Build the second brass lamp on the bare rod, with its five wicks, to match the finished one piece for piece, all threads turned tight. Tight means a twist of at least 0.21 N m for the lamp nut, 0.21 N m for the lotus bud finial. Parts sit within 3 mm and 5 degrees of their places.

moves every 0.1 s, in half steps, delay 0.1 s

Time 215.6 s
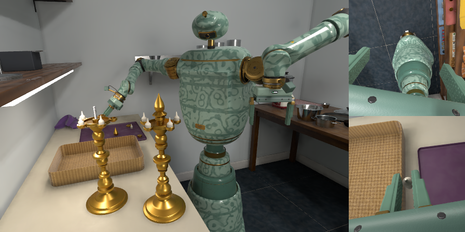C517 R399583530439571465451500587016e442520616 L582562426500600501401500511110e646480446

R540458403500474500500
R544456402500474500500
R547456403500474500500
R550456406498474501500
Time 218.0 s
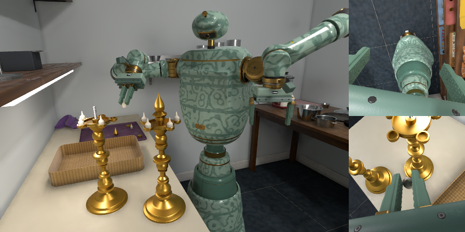C517 R450545449480571432404500528016e424525545 L582562426500600500401500511110e646480445

B511522486
B517533478
B523542472
B526549467
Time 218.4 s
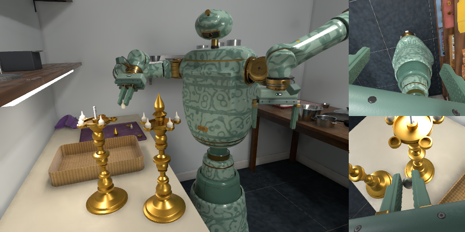C517 R450545441476571433406500534016e430525540 L581562411500600500401500517110e645480426

B529554464
B530556462
B530556463
B528552465
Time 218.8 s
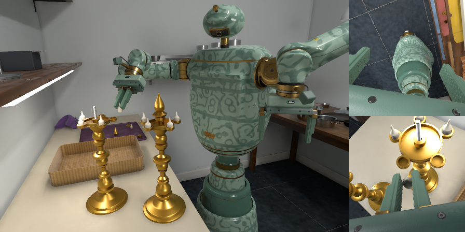C517 R450546428469571437410500544016e440525528 L576563384500600501404500528110e642480393

B525547469
B520539474
B515529481
B509517489
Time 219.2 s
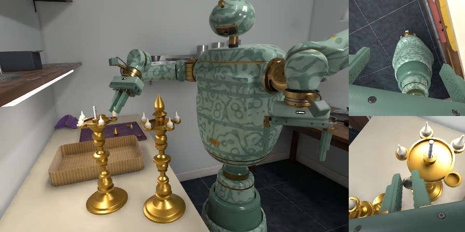C517 R448546418464571439414500551016e447525520 L571563364500600501406500535110e637480369

hold
hold
hold
hold
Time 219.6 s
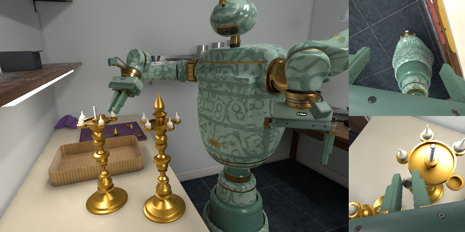C517 R448545419464571439414500552016e447525519 L570562364500600500407500536110e637480366

hold
hold
hold
hold
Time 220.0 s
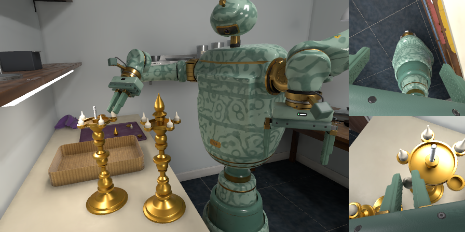C517 R448546418464571439414500551016e447525519 L570562363500600500407500536110e637480366

hold
R494504507
R490506514
R490508514
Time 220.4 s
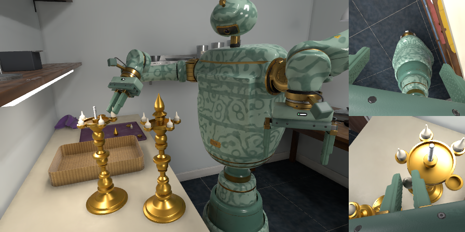C517 R447546420464571439414500552016e447525520 L570562363500600501407500536110e637480366

R495510508
R499514503
R500514500
hold
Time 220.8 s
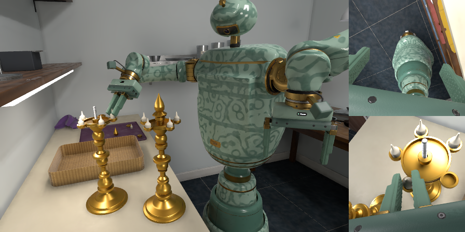C517 R446549420464571439414500551016e448527522 L570562363500600501407500536110e637480366

hold
hold
R503500501500500500513
hold
hold
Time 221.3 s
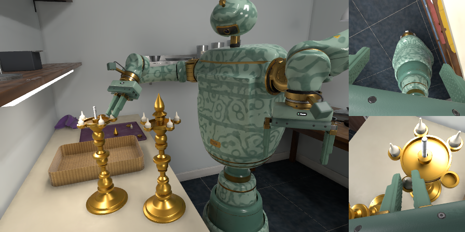C517 R446549421464571439414500551029e448527522 L570562363500600501407500536110e637480366

R500498500
R500484500
R500460500
R492446518501506502500
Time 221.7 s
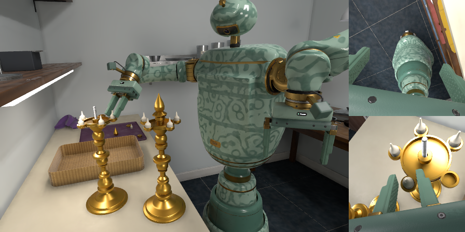C517 R446546421464571439414500551029e447525521 L570562363500600501407500536110e637480366

R479452551500514500500
R466476579500522500500
R458506597500528500500
R455528602500530500500
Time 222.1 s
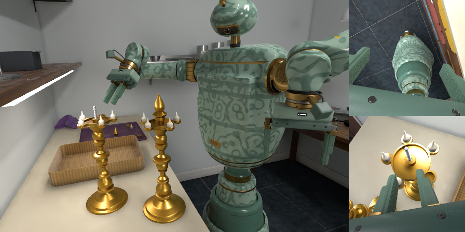C517 R441540432457571444421500561029e449521533 L570562363500600501407500536110e637480366

R455538601502528499500
R457544600502528499500
R459546601502530499500
R464544602500530500500
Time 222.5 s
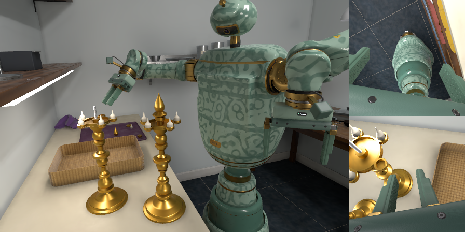C517 R432548454446571454435500576029e455524552 L570562363500600501407500536110e637480366

R466542603500530500500
R467544605502530499500
R469544604502530499500
R473542604500530500500
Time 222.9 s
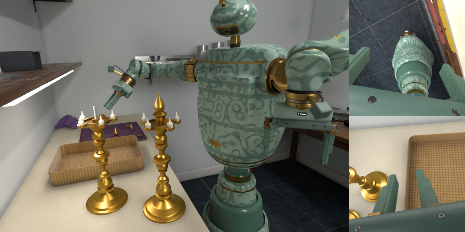C517 R423558478437571469456501590029e466525567 L570562363500600501407500536110e637480366

R476540605501528502500
R478540607503530501500
R481540608502530499500
R483540607500530500500
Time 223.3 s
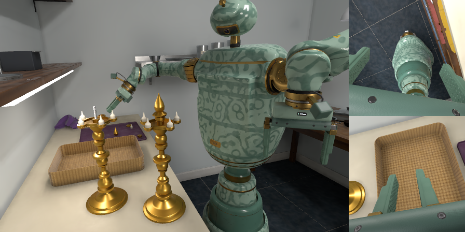C517 R419566498432571482474500597029e478521579 L570562363500600501407500536110e637480366

R485540608500530500500
R488538609500530500500
R491538611502530499500e546486525
R492538610502530499500e543490522
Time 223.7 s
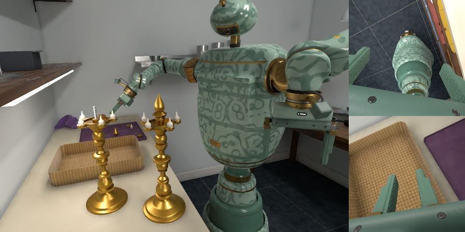C517 R416575521429571497495500600029e489517586 L570562363500600501407500536110e637480366

R492538610500530500500e539488519
R494538609500530500500e534486515
R499538610500530500500e527488509
R501538609500530500500e528490511
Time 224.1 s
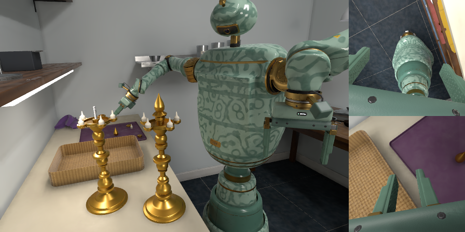C517 R415584548431571514520500598029e496514589 L570562363500600501407500536110e637480366

R501536611500530500500
R503536610502530499500
R505536609502528499500
R505536609500528500500
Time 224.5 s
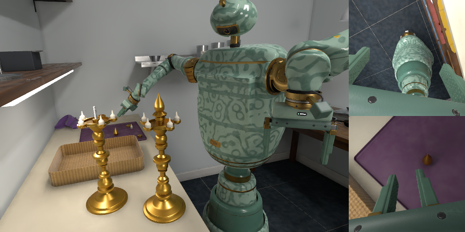C517 R415591568435571527538500592029e500513590 L570562363500600501407500536110e637480366

R507536609500528500500e508506503
R510538610500528500500
R509540608500528500500
R508544606502528499500
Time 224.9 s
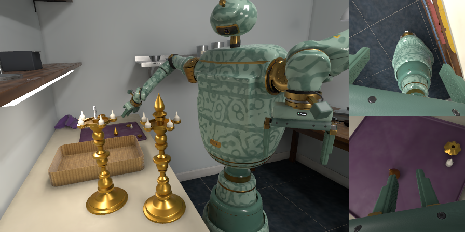C517 R417600595442571541558500581029e500514591 L570562363500600501407500536110e637480366

R509548602502528499500
R509548586500524500500
R506546562500516500500
R505534535500510500500
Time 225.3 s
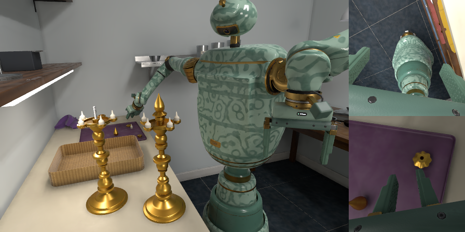C517 R418609612450571550570500571029e494518588 L570562363500600501407500536110e637480366

R502516512
R500504500
hold
hold
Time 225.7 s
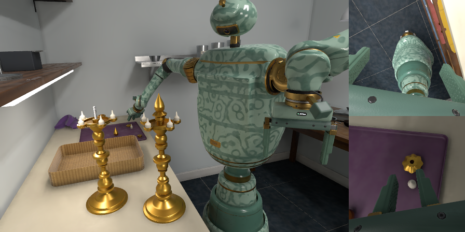C517 R419613615451571551572500569029e492519588 L570562363500600500407500536110e637480366

R498518505
R495538510
R495548508
R500546504
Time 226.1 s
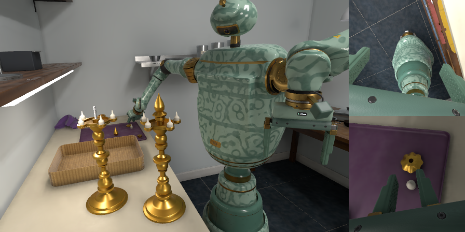C517 R418619616451571551572500569029e487522585 L570562363500600501407500536110e637480366

R503536501
R502524499
R500512500
R500504500
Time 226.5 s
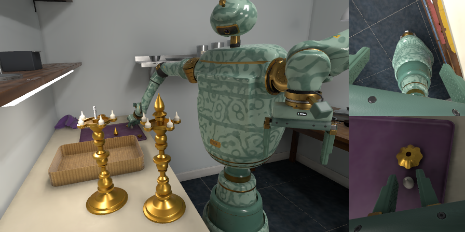C517 R418625616451571551572500569029e483525583 L570562363500600500407500536110e637480366

hold
R502500499499500498497
hold
R500498500500500500497
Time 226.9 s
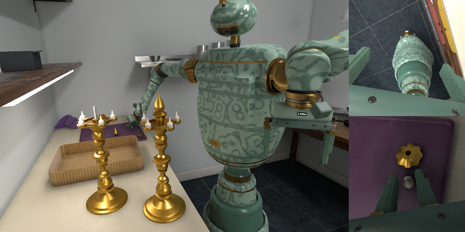C517 R418625616451571551572500569023e483525583 L570562363500600500407500536110e637480366

R500498500
R500498500500500500497
hold
R500500500500500500497
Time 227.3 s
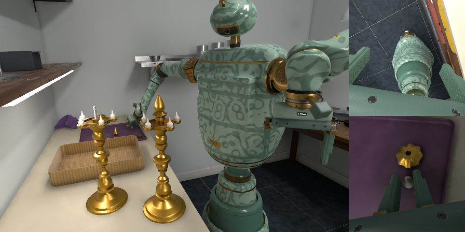C517 R418625616451571551572500569020e483525583 L570562363500600500407500536110e637480366

hold
R500500500500500500497
hold
R500500500500500500497
R502500499500500500497
R503498501500500500497
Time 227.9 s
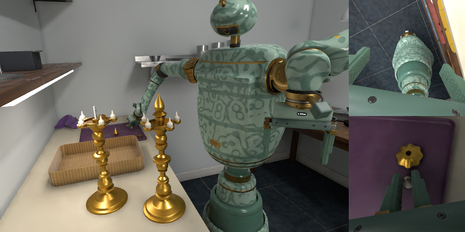C517 R418625616451571551572500569016e483525583 L570562363500600500407500536110e637480366

R501498502500500500497
hold
R499496498
R500474496
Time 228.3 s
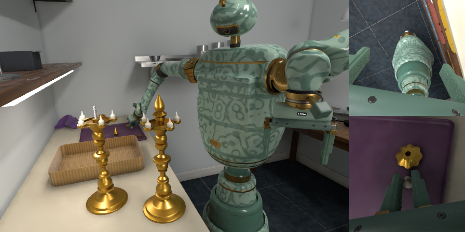C517 R418625616451571551572500569016e483525583 L570562363500600500407500536110e637480366

R500446489500498500500
R500426461500492500500
R499422434501486502500e557464527
R496428412501482502500e546476521
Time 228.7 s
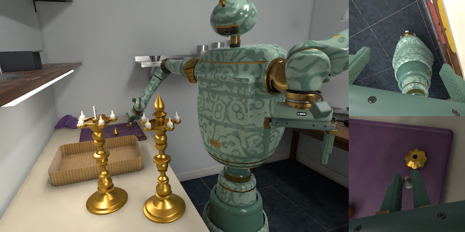C517 R418612609449571549569500573016e493518588 L570562363500600500407500536110e637480366

R496440399500482500500e533484513
R495452391500480500500
R496460388500478500500
R497464386500478500500
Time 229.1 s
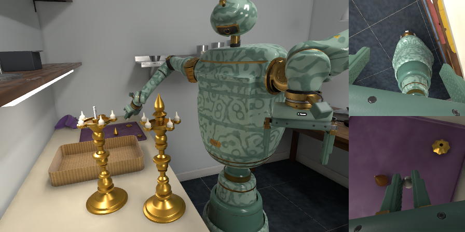C517 R417601586442571541558500582016e498515590 L570562363500600500407500536110e637480366

R499466385500478500500
R499466385500478500500
R499466385498478501500
R499464385498478501500e477516491
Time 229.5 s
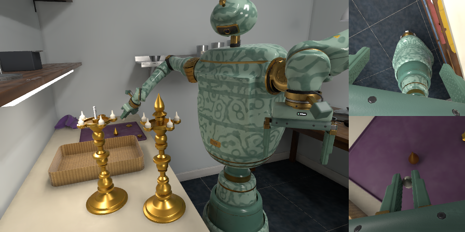C517 R417593562437571531544500590016e495515589 L570562363500600500407500536110e637480366

R502462386500478500500e472520487
R502460386500476500500
R502462388500476500500
R505458389500476500500
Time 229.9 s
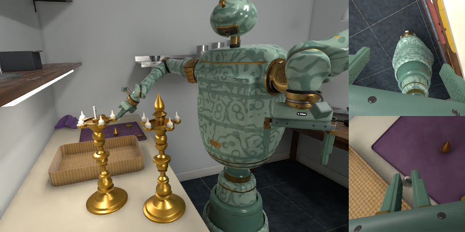C517 R417585538432571520528500596016e488519585 L570562363500600500407500536110e637480367

R505458389500476500500
R506456391498478501500
R508456390498478501500
R508454390500476500500
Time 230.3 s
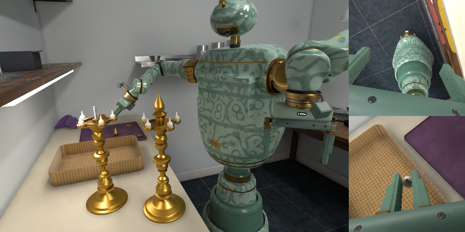C517 R419576514430571508512500599016e477523578 L570562363500600500407500536110e637480367

R510452391500476500500
R511450393500476500500e442504443
R513448394500478500500e442502432
R513446394500478500500e444500427
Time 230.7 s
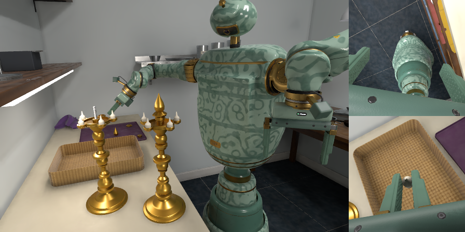C517 R421564488430571495492499600016e464525566 L570562363500600500407500536110e637480367

R516448396500478500500e449496427
R516444396498478501500e453488422
R519442397498478501500
R522442400500478500500
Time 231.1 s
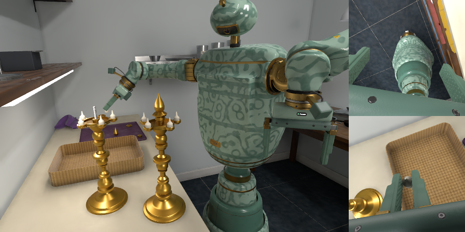C517 R424553469431571485478500598016e454523549 L570562363500600500407500536110e637480366

R524442399500478500500
R524442399498478501500
R525448396498478501500
R526464394498478501500
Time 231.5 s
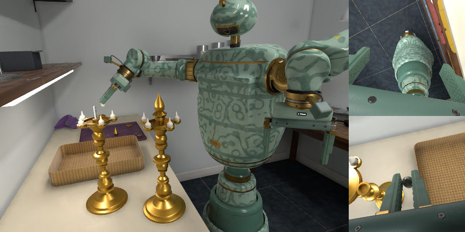C517 R429542447434571474463500593016e449518530 L570562363500600500407500536110e637480366

R525484396500478500500
R518514425500484500500
R510538460498490501500
R503534486
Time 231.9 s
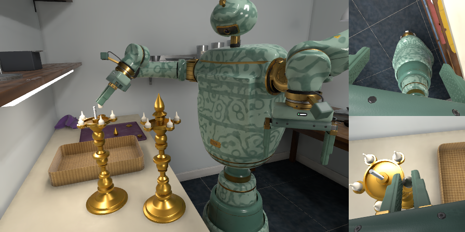C517 R433544431438571467453499588016e447520517 L570563363500600501407500536110e637480366

hold
hold
hold
R501508504
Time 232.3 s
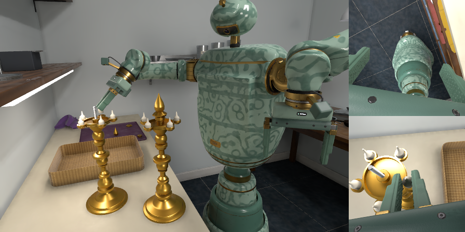C517 R433545430438571466452500588016e447521517 L570562363500600501407500536110e637480366

R501516504
R501518504
R501514502
R500508500
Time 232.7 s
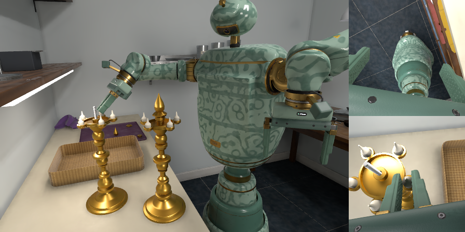C517 R433549431438571466452500588016e447523518 L570562363500600501407500536110e637480366

R500502500
hold
hold
R500500500500500500513
hold
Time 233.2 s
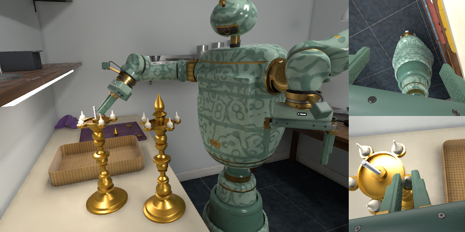C517 R433549431438571466452500588029e447523518 L570562363500600501407500536110e637480366

hold
R501498502
R501484502
R501458502
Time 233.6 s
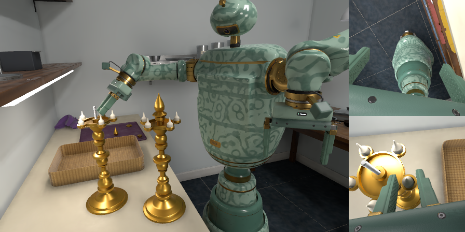C517 R433547431438571466452500588029e447523518 L570562363500600501407500536110e637480366

R494446519500502500514
R482454554500504500500
R472484583500506500500
R466518596500508500500
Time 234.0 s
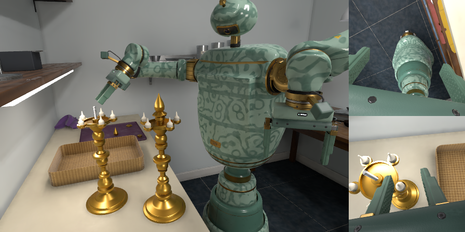C517 R430540441437571468454500589043e448519527 L570562363500600501407500536110e637480366

R465542599500510500500
R467554598500510500500
R472558596500510500500
R477562597502512499500
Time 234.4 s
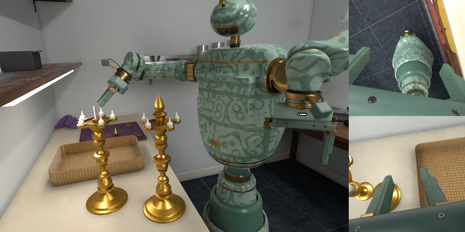C517 R423550461435570472461500592043e454525548 L570562363500600501407500536110e637480366

R483566596502514499500
R489568594500514500500
R494572592500516500500
R500574590500518500500
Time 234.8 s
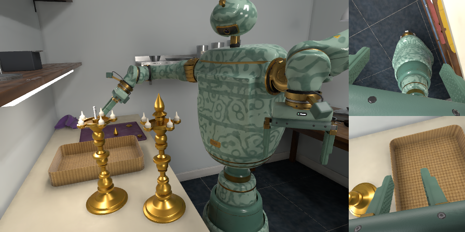C517 R420567484432571480472500596043e464527565 L570562363500600501407500536110e637480366

R504576588500518500500
R508576589500518500500
R513572591502518499500
R518568592499516498500
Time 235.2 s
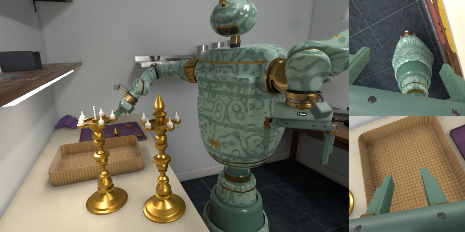C517 R422583503430571489485500599043e474525576 L570562363500600501407500536110e637480366

R520562597499514498500
R521556601500512500500
R524550602502512499500
R525544604502510499500e555466533
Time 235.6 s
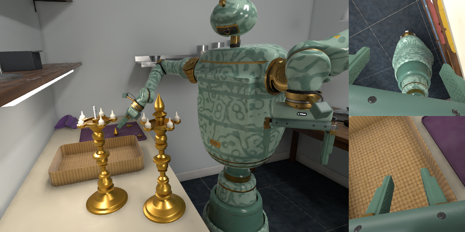C517 R426594522430571495493500600043e485519584 L570562363500600501407500536110e637480366

R526538608500508500500
R529534609500508500500
R530532608500506500500
R528532607500506500500
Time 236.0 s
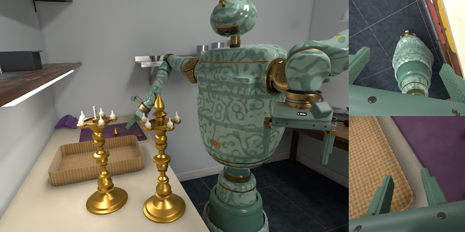C517 R432601544429571499498500600043e496511589 L570562363500600501407500536110e637480367

R528536607
R529540605500504500500e542494514
R525542589500504500500e533508513
R519544566502504499500e514520508
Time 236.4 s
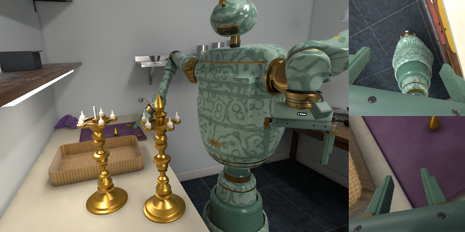C517 R438611568429571501502500600043e505510591 L570562363500600500407500536110e637480366

R510536537
R503518514
R501502504500500500500
hold
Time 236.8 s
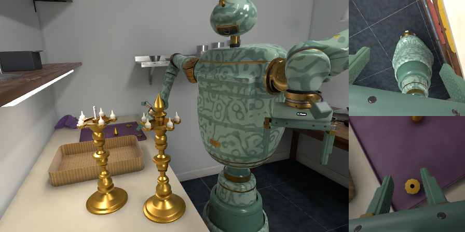C517 R439615571429571502502500600043e505512592 L570562363500600501407500536110e637480366

hold
R498520501
R499538503
R499546503
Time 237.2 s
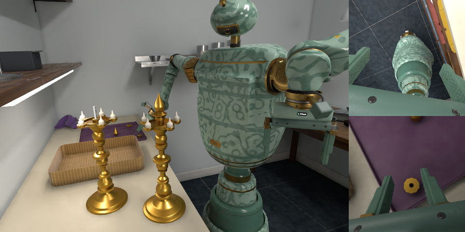C517 R439620571429571502502500600043e502515591 L570562363500600501407500536110e637480366

R501544502e454524485
R500536500e456516485
R502526499e467514487
R500514500
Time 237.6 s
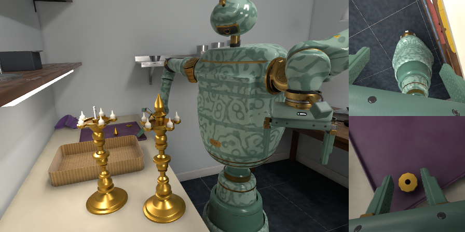C517 R439627571429571501502500600043e494519589 L570562363500600501407500536110e637480366

hold
hold
R502498499500500500460
R502498499500500500460
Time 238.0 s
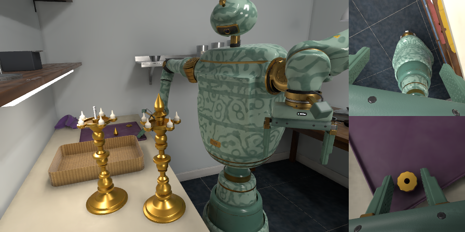C517 R439627571429571501502500600031e493520588 L570562363500600500407500536110e637480366

R500500500500500500469
hold
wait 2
R499476498e512482504
R499448492e527462509
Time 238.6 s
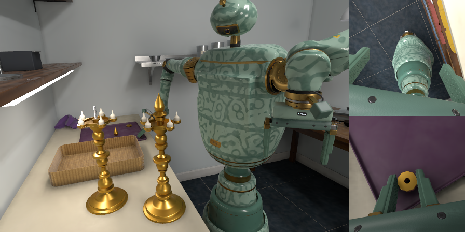C517 R439627571429571501502500600028e494518589 L570562363500600501407500536110e637480366

R494430468500498500500
R486424441500496500500
R480432420500494500500
R475444407498494501500
